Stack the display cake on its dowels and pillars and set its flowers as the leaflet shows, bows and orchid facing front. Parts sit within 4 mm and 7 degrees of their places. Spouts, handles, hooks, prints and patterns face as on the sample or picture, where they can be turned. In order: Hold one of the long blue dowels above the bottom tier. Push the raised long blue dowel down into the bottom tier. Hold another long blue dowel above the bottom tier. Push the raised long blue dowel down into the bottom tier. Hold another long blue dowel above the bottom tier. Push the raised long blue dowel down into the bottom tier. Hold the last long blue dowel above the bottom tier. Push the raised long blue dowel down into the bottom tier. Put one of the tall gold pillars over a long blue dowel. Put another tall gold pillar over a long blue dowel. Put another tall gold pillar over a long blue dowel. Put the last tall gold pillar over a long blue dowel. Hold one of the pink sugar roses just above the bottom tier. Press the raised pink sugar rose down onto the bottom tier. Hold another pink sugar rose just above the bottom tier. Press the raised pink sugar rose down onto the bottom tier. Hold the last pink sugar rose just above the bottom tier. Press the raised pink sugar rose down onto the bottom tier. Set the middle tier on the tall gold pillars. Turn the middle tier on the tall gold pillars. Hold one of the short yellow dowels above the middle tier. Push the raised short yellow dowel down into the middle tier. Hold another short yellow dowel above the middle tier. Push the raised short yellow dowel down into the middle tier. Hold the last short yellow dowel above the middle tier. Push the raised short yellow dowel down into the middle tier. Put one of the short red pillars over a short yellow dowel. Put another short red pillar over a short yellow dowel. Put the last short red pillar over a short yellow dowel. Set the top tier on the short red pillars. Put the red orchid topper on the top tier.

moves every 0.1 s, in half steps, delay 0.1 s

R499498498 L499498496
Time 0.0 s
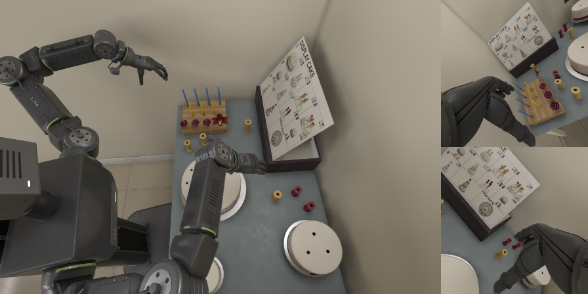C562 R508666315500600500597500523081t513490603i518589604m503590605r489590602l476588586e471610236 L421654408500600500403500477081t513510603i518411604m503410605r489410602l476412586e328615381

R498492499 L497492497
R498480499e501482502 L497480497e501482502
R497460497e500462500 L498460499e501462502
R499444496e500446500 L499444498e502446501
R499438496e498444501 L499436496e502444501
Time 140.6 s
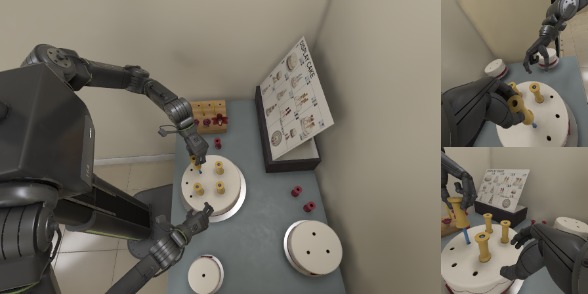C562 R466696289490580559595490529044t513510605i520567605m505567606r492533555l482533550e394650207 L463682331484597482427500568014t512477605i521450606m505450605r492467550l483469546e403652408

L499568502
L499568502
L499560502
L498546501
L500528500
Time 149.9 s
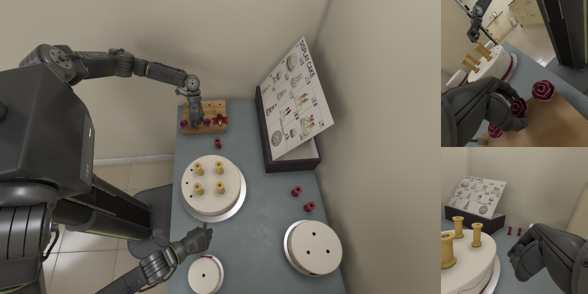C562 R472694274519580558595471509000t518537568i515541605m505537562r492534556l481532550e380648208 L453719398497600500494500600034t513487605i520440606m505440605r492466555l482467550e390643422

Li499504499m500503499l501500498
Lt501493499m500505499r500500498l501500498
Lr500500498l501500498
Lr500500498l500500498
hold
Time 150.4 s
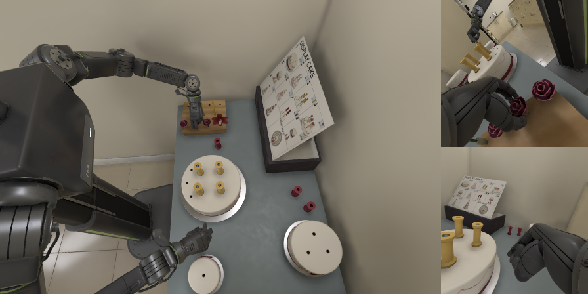C562 R471694274519580558595471509000t518537568i515541605m505537562r492534556l481532550e380648208 L453719398497600500494500600033t513484604i520438605m505439605r492466552l483467547e390643422

Lt500492499r500499498l500499498
hold
hold
Ll501501500
hold
hold
Ll501500501
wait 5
L498478499e497484513
L498456499
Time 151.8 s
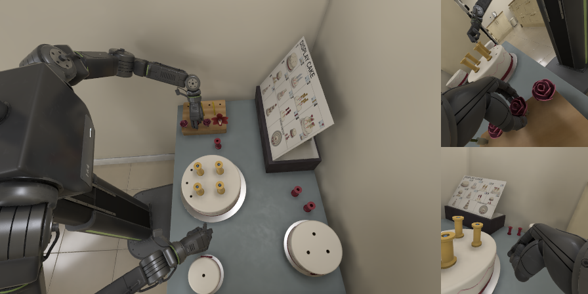C562 R472694274518580558595471509000t518537568i515541605m505537562r492534556l481532550e380648208 L453719398497600500494500600033t513484604i520439605m505439605r492465549l483467545e390643422

L498440499
L498438492
L497436468500498500500
L497434437498496501500
L496436404498494499500
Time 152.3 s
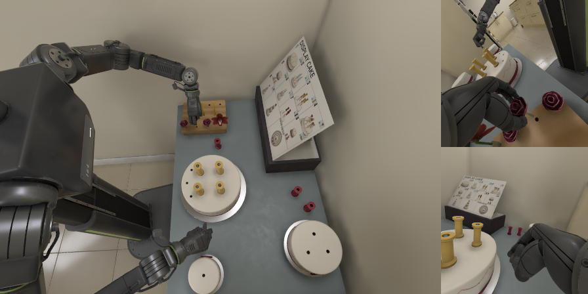C562 R471694274519580558595471509000t518537568i515541605m505537562r492534556l481532550e380648208 L453707396497600500494500600033t513484604i520439605m505439605r492465549l483467545e387637426

L494440383498492499500
L493444371498490501500
L492448367498490501500
L493454365498488501500
L493456367498488499500
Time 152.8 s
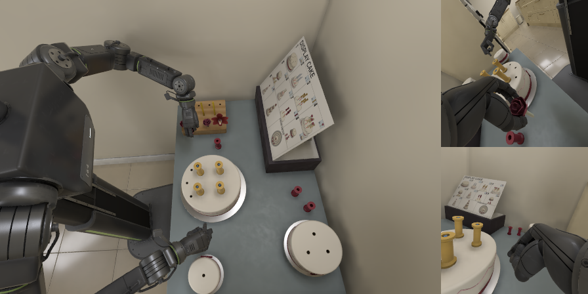C562 R471694274519580558595471509000t518537568i515541605m505537562r492534556l481532550e380648208 L452694370497600500487500599033t513484604i520439605m505439605r492465549l483467545e387637426

L495460364496488499500
L496464362496488499500
L498470361496486501500
L500474361498486501500
L502480360498488501500
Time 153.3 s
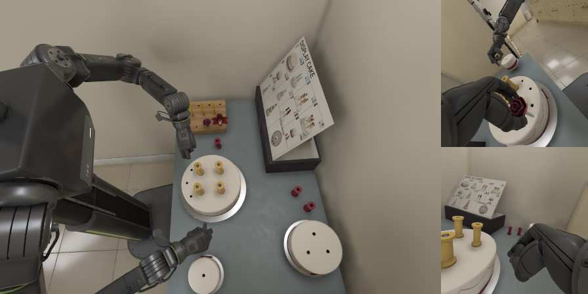C562 R472694274519580558595471509000t518537568i515541605m505537562r492534556l481532550e380648208 L452687341497600498478501598033t513484604i520439605m505439605r492465549l483467545e396646417

L504488360498490499500
L506504361498490499500
L507518369499490498500
L503536399
L500546434499494498500
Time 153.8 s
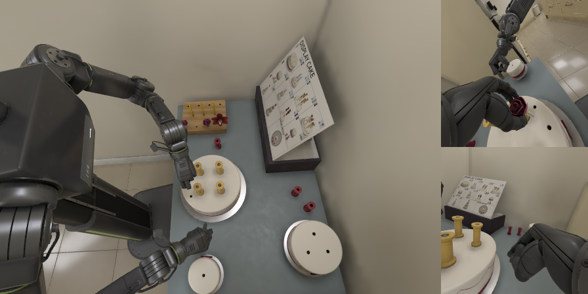C562 R472694274518580558595471509000t518537568i515541605m505537562r492534556l481532550e380648208 L454686314497600497471502596033t513484604i520439605m505439605r492465549l483467545e408657397

L498538470
L497522490
hold
hold
hold
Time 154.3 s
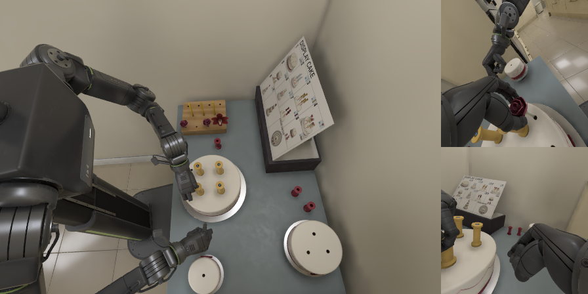C562 R472694274518580558595471509000t518537568i515541605m505537562r492534556l481532550e380648208 L454693305498600497469502595033t513484604i520439605m505439605r492465549l483467545e408660389

hold
hold
hold
hold
L497498505
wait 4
L498508501
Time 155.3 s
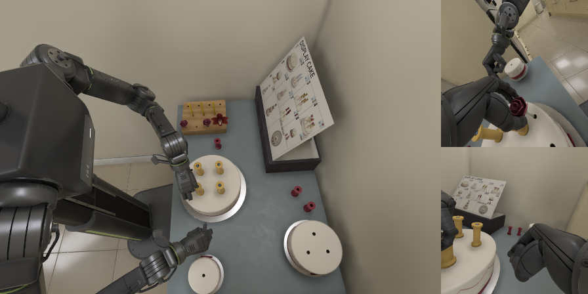C562 R472694274518579558595471509000t518537568i515541605m505537562r492534556l481532550e380648208 L454693306498600497468502595033t513484604i520439605m505439605r492465549l483467545e408660390

L498518501499500498500
L498524501
L498522501
L498514501
hold
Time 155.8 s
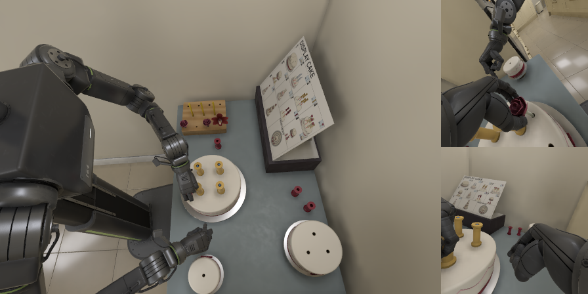C562 R472694274518579558595471509000t518537568i515541605m505537562r492534556l481532550e380648208 L454697306499600497469503595032t513484604i520439605m505439605r492465549l483467545e407661390

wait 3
Lt500496500i500502500m500502500
Lt500499500i500501500m500501500
Lt500501500i500499500m500499500
Lt500502500i500498500m500498500
Lt500502500i500497500m500497500
Lt500503500i500497500m500497500
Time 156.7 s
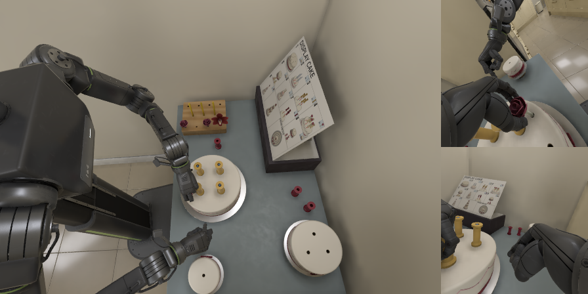C562 R472694274518579558595471509000t518537568i515541605m505537562r492534556l481532550e380648208 L454697305499600497469503595035t513486605i520437605m505438605r492465549l483467545e407661390

Lt500506500i500493500m500493500r500500502l500500501
Lm500493500r500501504
Ll499499503
Lr499500504l500500503
Lr499500502l500500502
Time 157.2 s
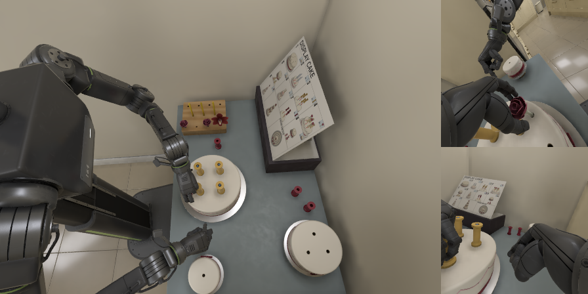C562 R472694274518579558595471509000t518537568i515541605m505537562r492534556l481532550e380648208 L454697305499600497469503595049t513492605i520430605m505430605r492466553l483467547e406661390

Lr500500502l500500502
L498488501r500500501
L498468501l500500501
L497452505498498501500
L497448513498494501500
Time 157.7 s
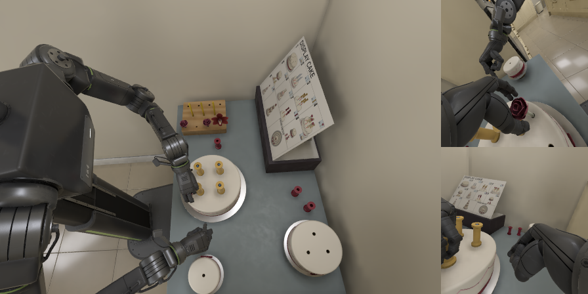C562 R472694274518579558595471509000t518537568i515541605m505537562r492534556l481532550e380648208 L454696305499600497468503595050t513492605i520430605m505429605r492466556l482467550e407660390

R496494509498498499500 L500454537496484501500
R493486525495492497500 L502464572496472501500
R483476549491484496500 L502476603495462504500
R470470571486476494500 L502490618493456504500
R459470584483470492500 L502500618493454504500
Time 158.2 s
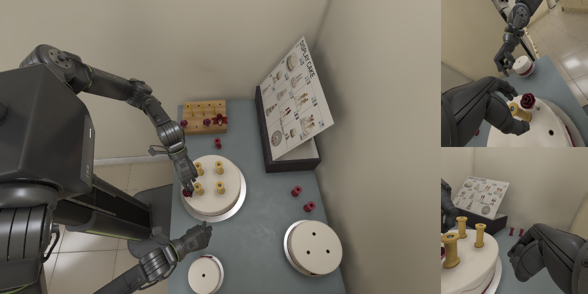C562 R471693277517581557595470514000t518537568i515541605m505537562r492534556l481532550e381649209 L455687315499600494455505589050t513492605i520430605m505429605r492466556l482467550e403658398

R453478584481466491500 L501506612493454504500
R449488583481466491500 L500508604493454506500
R444496582481466493500 L498510596493454506500
R445500578484470494500 L496512590493454504500
R453500567486474496500 L493516587495454504500
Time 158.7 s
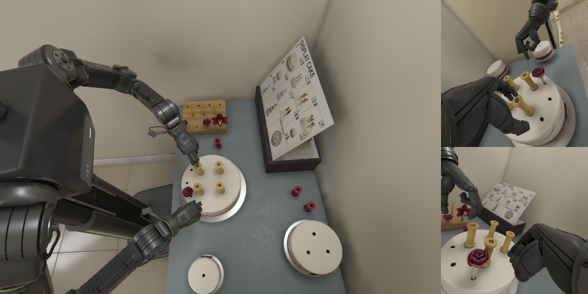C562 R461689295510587548587468539000t518537568i515541605m505537562r492534556l481532550e383653213 L455687339498599487428507569050t513492605i520430605m505429605r492466556l482467550e386653412

R466500547491482496500 L489518586495454504500
R480498524 L489518584493454504500
L486520581493452504500
L483522580493452504500
L479524579495452505500
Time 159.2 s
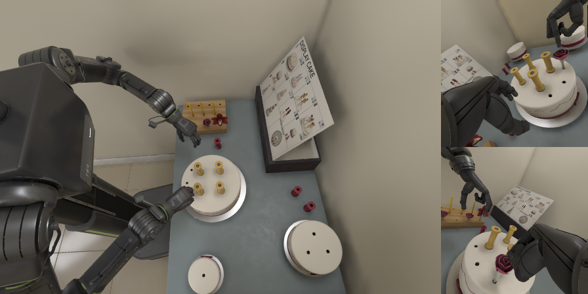C562 R454689304507590543580469551000t518537568i515541605m505537562r492534556l481532550e384656216 L453691357500598481408508539050t513492605i520430605m505429605r492466556l482467550e371648419

L475526582495454505500
L472530583495454505500
L468534586493454504500
L464538587493454504500
L462542592493454504500
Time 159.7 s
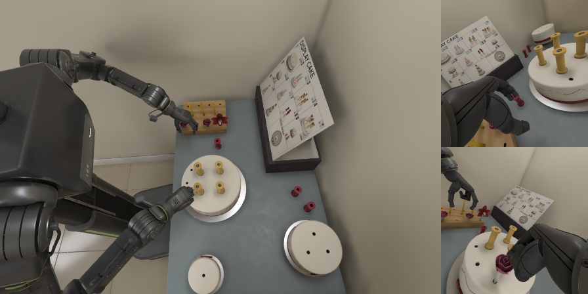C562 R454689304507590543580469551000t518537568i515541605m505537562r492534556l481532550e384656216 L448697375504597477400505505050t513492605i520430605m505429605r492466556l482467550e357642420

L458546595495454505500
L456548600495454505500
L460544586495460504500
L470540563497470503500
L483528534499482502500
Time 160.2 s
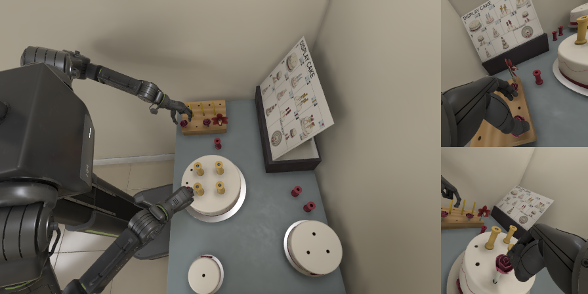C562 R454689304507590543580469551000t518537568i515541605m505537562r492534556l481532550e384656216 L440706395509596473404501472050t513492605i520430605m505429605r492466556l482467550e345639418

L492516515501490502500
hold
L500502500
hold
hold
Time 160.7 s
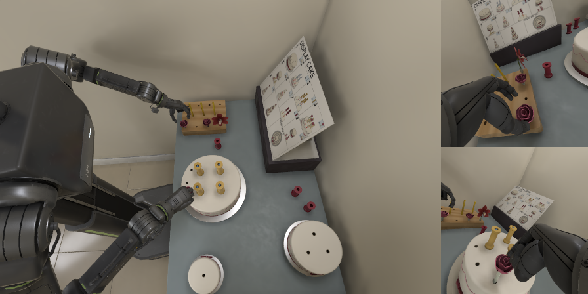C562 R454689304507590543580469551000t518537568i515541605m505537562r492534556l481532550e384656216 L437710400510596474407500464050t513492605i520430605m505429605r492466556l482467550e343640415

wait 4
L501498498
L501498496
hold
L499500498
hold
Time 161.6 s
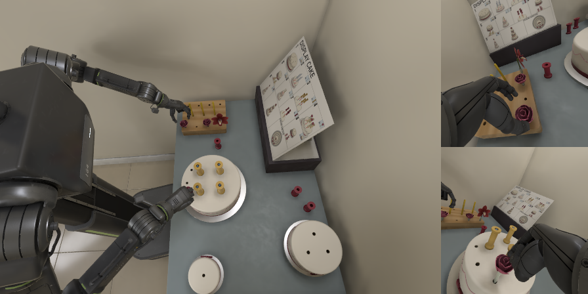C562 R454689304507590543580469551000t518537568i515541605m505537562r492534556l481532550e384656216 L438710399510596474407500464050t513492605i520430605m505429605r492466556l482467550e343640415

hold
R499514498 L501516498
R499526498 L503534495
R499538498 L503548495
R499538498 L501548496
R499536498 L499534498
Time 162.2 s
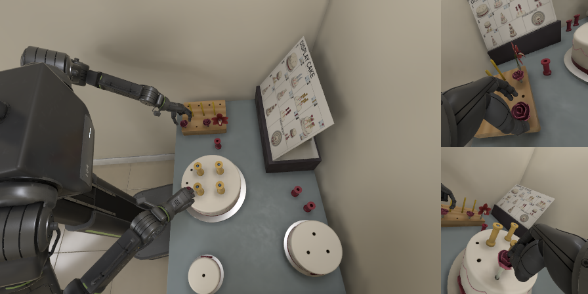C562 R454693304507590543580469551000t518537568i515541605m505537562r492534556l481532550e384656217 L438716399510596474407500464050t513492605i520430605m505429605r492466556l482467550e344643413

R499536498i500499500
R499532498
R499528498i500498499
R498520499
Ri500498499
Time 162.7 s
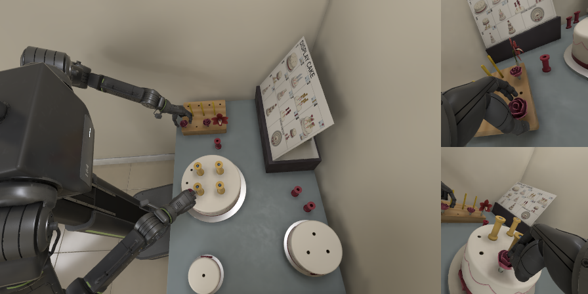C562 R454699304507590544580469551000t518537568i515541605m505537562r492534556l481532550e384656217 L438719399510596474407500464050t513492605i520430605m505429605r492466556l482467550e345645412

R498512499
Ri500496499
hold
Ri500495498
Ri500497499
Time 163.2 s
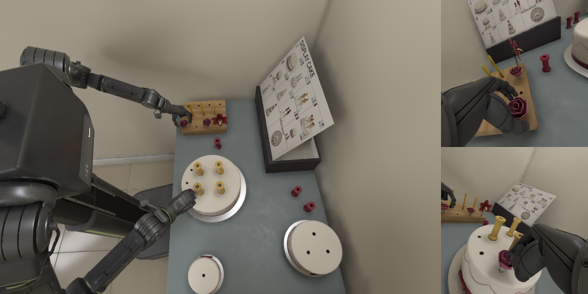C562 R454699304507590544580468551000t518537568i514541605m505537562r492534556l481532550e384656217 L438719399510596474407500464050t513492605i520430605m505429605r492466556l482467550e345645411

Ri500497499
R499502498 Lt500495500i500505500m500505500
R499484498
R500466500 Lt500495500i500505500m500505500
R500450500i499500500 Lt500496500i500505500m500505500
R505456495499498498500i500501500 Lt500496500i500505500m500505500
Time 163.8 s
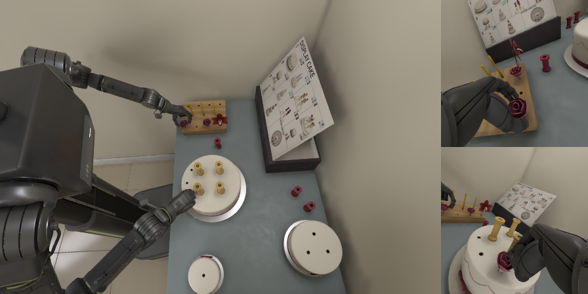C562 R454697304507590543580469551000t518537568i515538604m505537562r492534556l481532550e384656217 L438719399510596474407500464041t513488605i520435605m505434605r492466556l482467550e345645412

R513470488496496495500i500502501 Lt500496500i500505500m500505500
R527496471495492489500i500501500 Lt500496500i500505500m500505500
R539524447492488486500 Lt500501500i500499500m500502500
R543538432489486484500 Lt500495499i500501499m500501499r500500499
R540536428490488486500 Lt500491498i499503499m500502499r500500497l500500498
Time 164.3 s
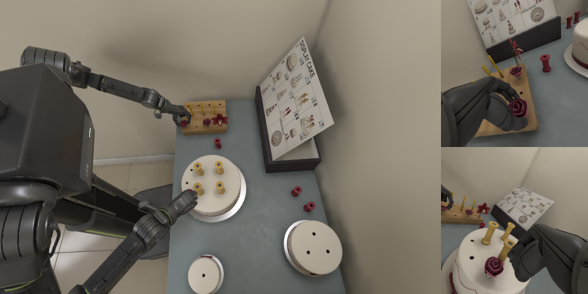C562 R458693300510591541576467555000t518537568i515538604m505537562r492534556l481532550e389653212 L438719399510596474407500464034t513486605i520439606m505440606r492466556l482467550e345645412

R526522445493492491500 Lt500492499
R514510469 Lm500503499
L498500501m500504499r500500498l501500498
Li500504500r500500498
Lr500500498l501500498
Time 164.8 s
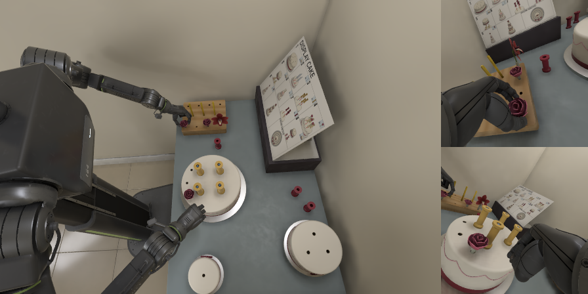C562 R464698290513592538571465561000t518537568i515538604m505537562r492534556l481532550e397646203 L438719399510596474407500464033t513485604i520439605m505439605r492466552l482467548e345645412

hold
Lt501493499r500499498l500499498
Ll501501500
Ll501501500
hold
hold
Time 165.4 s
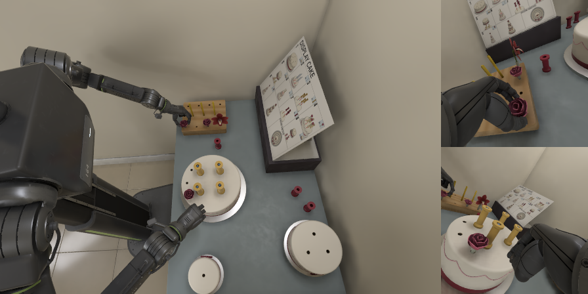C562 R464698290513592537571465561000t518537568i515538604m505537562r492534556l481532550e397646203 L438719399510596474407500464033t513485604i520439605m505440605r492466550l483468545e345645412

Lt500493499
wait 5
L500478500
L499456498
L501434496500502500500
L506422490500506500500
L519416465500514500500
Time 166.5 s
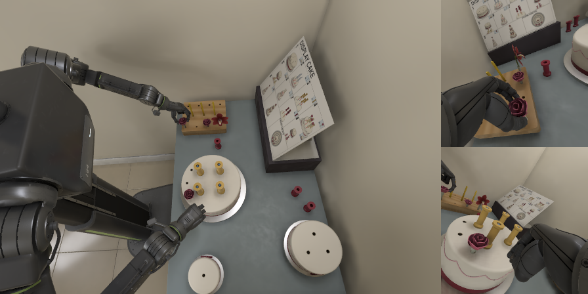C562 R464698290513592538571465561000t518537568i515538604m505537562r492534556l481532550e397646203 L438712399510596474407500464033t513485604i520439605m505439605r492466550l483468545e343642413

L536414436500520500500
L552420411500528500500
L558428396500530500500
L558436390498534501500
L554442383498538499500
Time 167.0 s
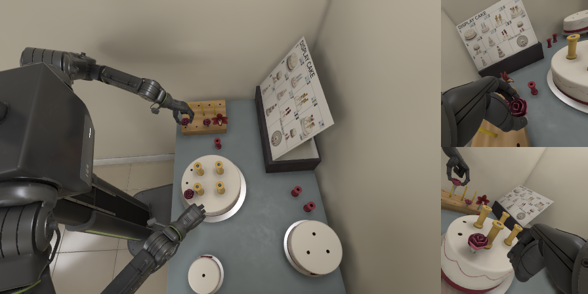C562 R464698290513592537571465561000t518537568i515538604m505537562r492534556l481532550e397646203 L447695383505596473402500480033t513485604i520439605m505439605r492466550l483468545e351641418

L544450375498540499500
L531460368499542498500
L515472363500542500500
L501482358498542501500
L489494358498540501500
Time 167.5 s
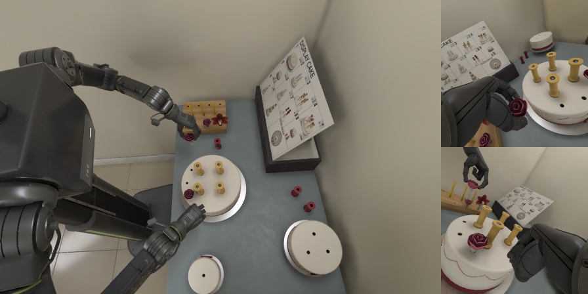C562 R464698290513592537571465561000t518537568i515538604m505537562r492534556l481532550e397646203 L455686356497596473400500510033t513485604i520439605m505439605r492466550l483468545e369652413

L479502360498536501500
L473514362500534500500
L471524369498530499500
L476534393498524499500
R498500501 L481540424498518499500
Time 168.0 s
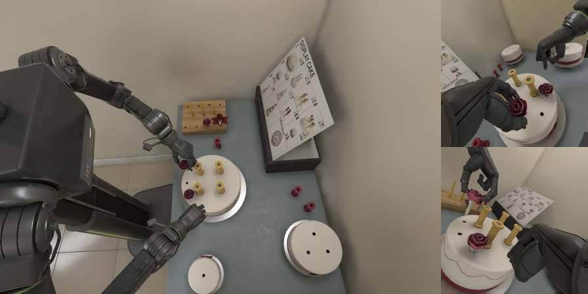C562 R464698290513592537571465561000t518537568i515538604m505537562r492534556l481532550e397646203 L451688327490596474406500535033t513485604i520439605m505439605r492466550l483468545e380663399

L489530460
L493516483500506500500
L497504497
hold
hold
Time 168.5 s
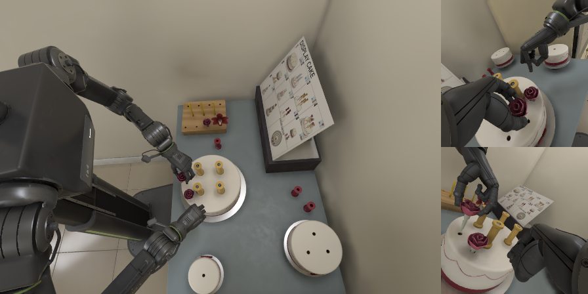C562 R464698290513592538571465561000t518537568i515538604m505537562r492534556l481532550e397646203 L449693319488596474409500541033t513485604i520439605m505439605r492466550l483468545e381665393

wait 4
L497500503
hold
hold
hold
R501496498499500496500 L499500502496500499500
R507494496498500494500 L499502502494498500500
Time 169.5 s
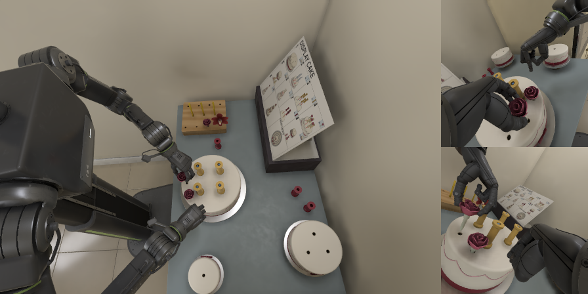C562 R464698290513592538571465561000t518537568i515538604m505537562r492534556l481532550e397646203 L449693320489596474409500541033t513485604i520439605m505439605r492466550l483468545e381665394

R516494499497500490500 L497504503
R520494505497500490500
R516496506498500492500
hold
hold
